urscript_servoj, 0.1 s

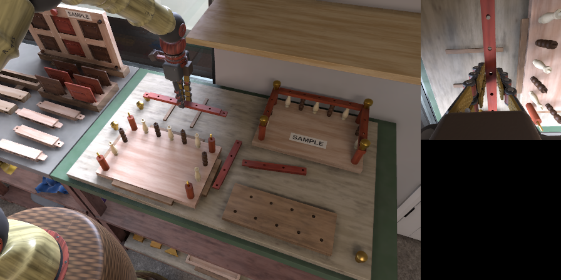R joints 21 28 30 76 0 45 84, 643 -229 923, 2 0 -100, -97 26 -2, 21. Torso joints 252. Camera -93 -439 1623, 62 11 -77, 11 -99 -5
servoj([0.3600, 0.4952, 0.5215, 1.3250, 0.0055, 0.7773, 1.4693])
rq_move(214)
set_torso([0.252])

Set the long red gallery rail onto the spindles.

servoj([0.3677, 0.3735, 0.5569, 1.4470, 0.0049, 0.7544, 1.4631])
rq_move(235)
